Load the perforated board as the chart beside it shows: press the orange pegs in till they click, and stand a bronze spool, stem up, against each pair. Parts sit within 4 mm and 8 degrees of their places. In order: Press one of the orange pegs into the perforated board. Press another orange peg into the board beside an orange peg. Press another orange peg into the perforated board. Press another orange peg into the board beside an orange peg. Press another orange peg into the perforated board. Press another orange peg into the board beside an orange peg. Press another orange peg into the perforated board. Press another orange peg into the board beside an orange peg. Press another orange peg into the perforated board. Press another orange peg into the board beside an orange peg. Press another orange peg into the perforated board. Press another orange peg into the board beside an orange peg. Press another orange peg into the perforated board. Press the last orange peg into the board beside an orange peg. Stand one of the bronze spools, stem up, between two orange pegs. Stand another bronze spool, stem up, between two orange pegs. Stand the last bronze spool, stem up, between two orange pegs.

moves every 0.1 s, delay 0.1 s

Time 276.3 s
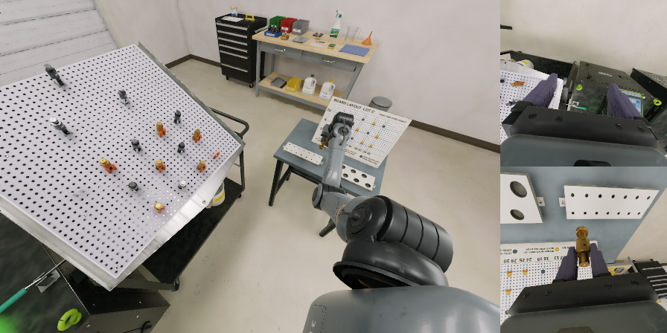C552 R598664424507591541405493531026e566639319 L417570205501600500449501414094e453500137 E440552

R437491500504492502500
R437491497504492502500
R437490496504492502500
R437488494504492502500
R437487492505491502500
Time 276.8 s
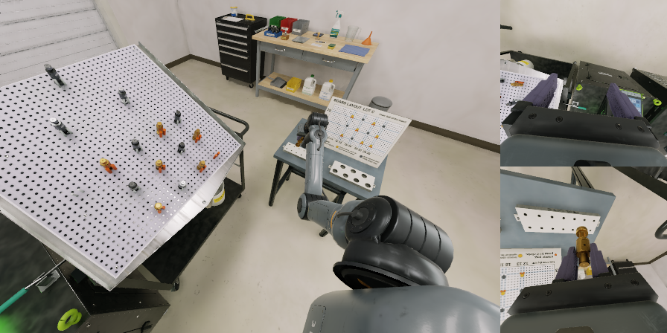C552 R559658422496587549402488514026e553644313 L417570205501600500449501414094e453500137 E440552

R438486490505491503500
R439486488505491504500
R439485487505491504500
R439484485505491503500
R440483484505491503500
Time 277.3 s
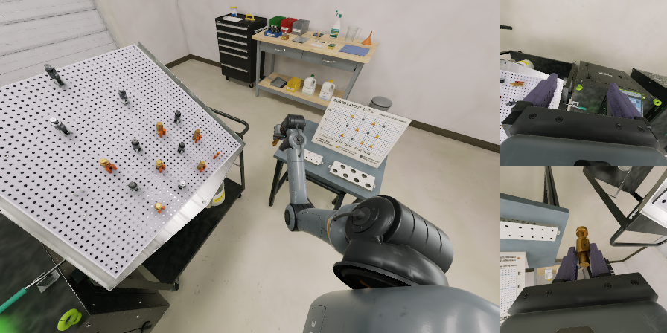C552 R528650415484582555402482498026e541647305 L417570205501600500449501414094e453500137 E440552

R441483482505491504500
R441482480505491505500
R442482477505491505500
R442482476505491505500
R442483475505490505500
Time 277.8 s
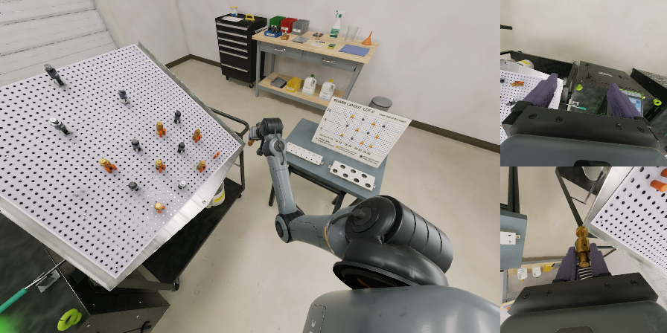C552 R496641404468575558405475479026e533648298 L417570205501600500449501414094e453500137 E440552

R443484475505490505500
R445488476505490505500
R448492478505491504500
R454499482504493503500
R463507489502494502500e497500494
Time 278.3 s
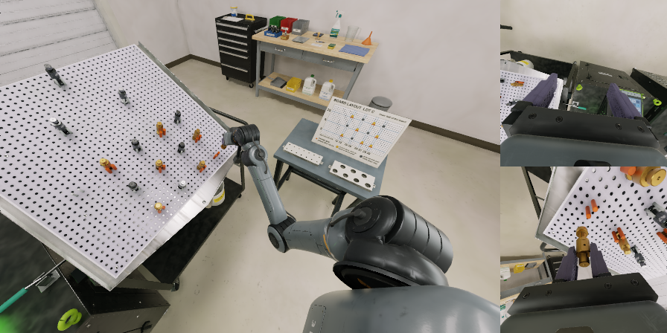C552 R464637391452566557413471460026e528648292 L417570205501600500449501414094e453500137 E440552

R474514497501496502500
R483517503
R490515504
R495510504
hold
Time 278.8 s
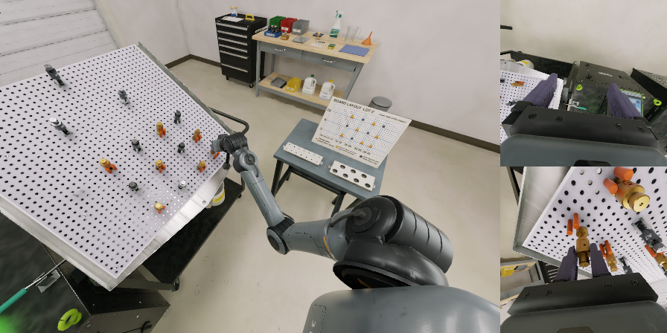C552 R457644392449566556414470458026e527648292 L417571205501600501449501414094e452501136 E440552

R500501501
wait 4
R500499500
hold
hold
R499504501
R498509501
R498510501500500499500
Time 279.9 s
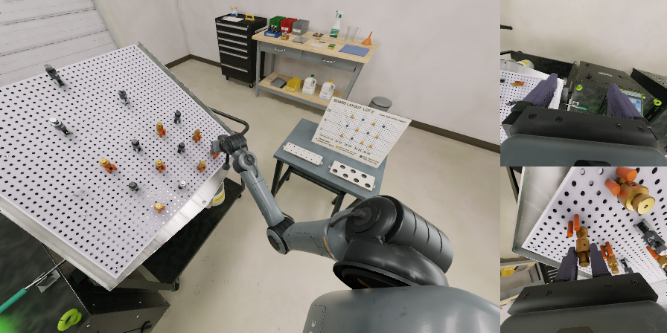C552 R457646392450566556414470458026e527648291 L417571205501600501449501414094e452501136 E440552

R499508501
R500505501
R500503500
hold
R500500500
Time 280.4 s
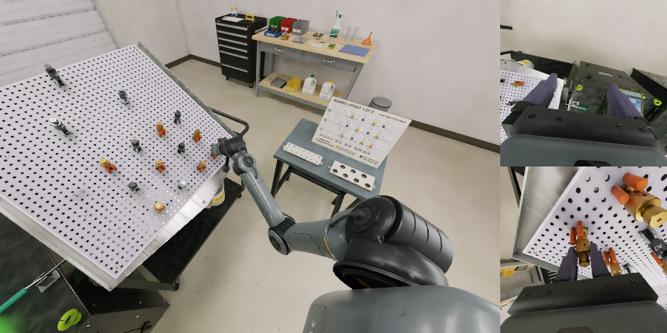C552 R456649392450566556414471458026e528648291 L417571204501600501449501414094e452501136 E440552

hold
hold
R500500500500500500519
hold
hold
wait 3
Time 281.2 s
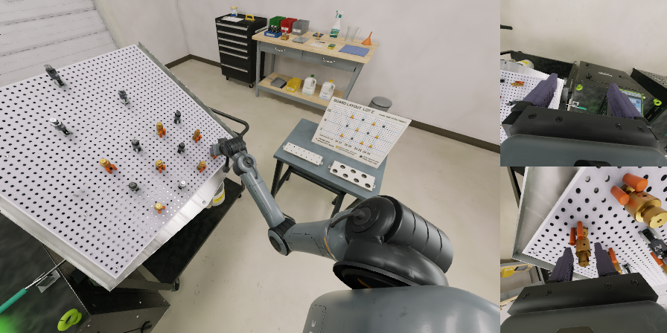C552 R456649392450566556414471458045e528649291 L417571205501600501449501414094e452501136 E440552

hold
hold
R503495498
R505490497
R507487496
R508484495
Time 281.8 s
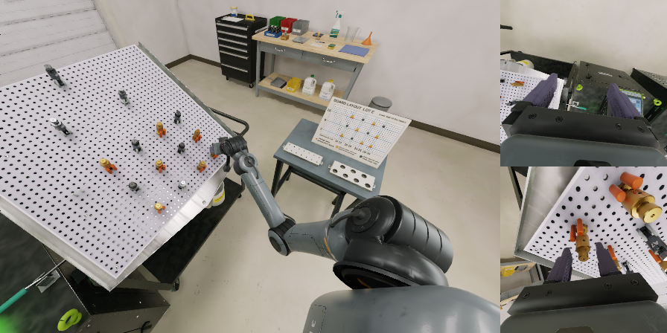C552 R458646391450566556414471458045e528649290 L417571205501600501449501414094e452501136 E440552

R509483494
R509481494
R511478493
R513474492
R512476492
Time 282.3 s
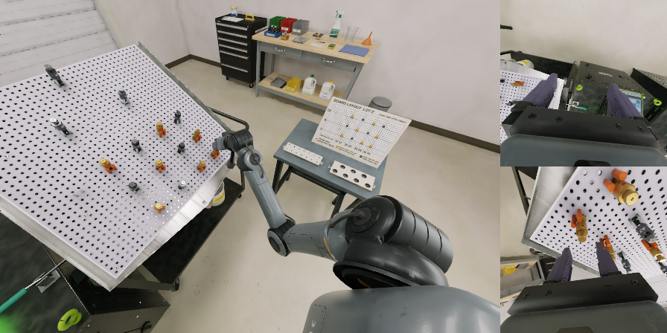C552 R464634387450566556414471458045e527648290 L417571205501600501449501414094e452501136 E440552

R510480494
R507486496
R504491497
R502496499
hold
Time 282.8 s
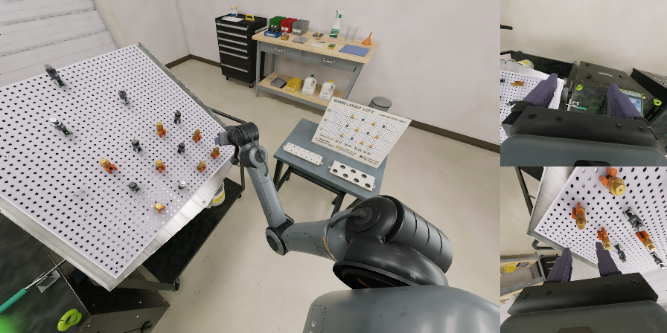C552 R468627385450566556414471458045e526648291 L417571205501600501449501414094e452501136 E440552

hold
hold
hold
hold
hold
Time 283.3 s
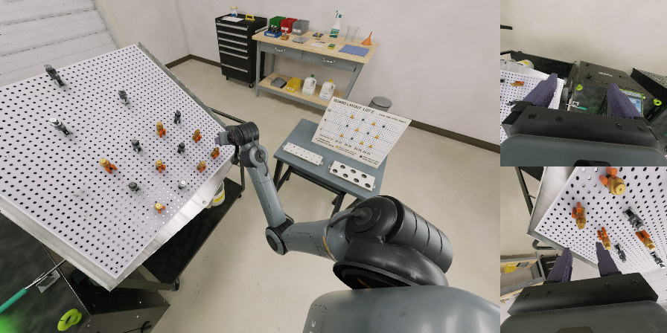C552 R468627385450566556414471458045e526648291 L417571205501600501449501414094e452501136 E440552

hold
hold
hold
hold
hold
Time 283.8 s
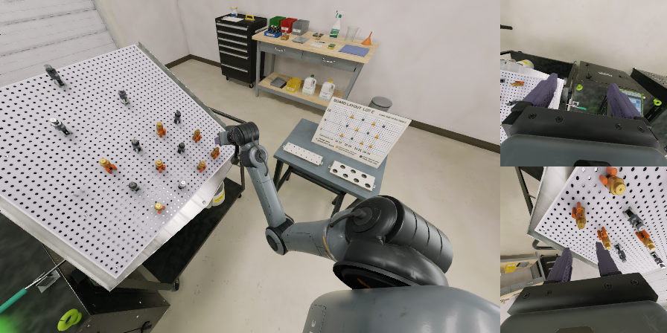C552 R468627385450566556414471458045e526648291 L417571205501600501449501414094e452501136 E440552

done
